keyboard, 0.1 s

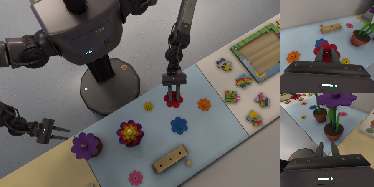R -349 1006 79, 81 58 -12, -15 0 -99, 24. L 171 984 257, 6 58 -81, -100 0 -7, 25. Base. Camera 1127, 0 96 27, 100 0 0

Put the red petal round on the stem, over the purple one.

L> a14 r17 s12 e2 x25
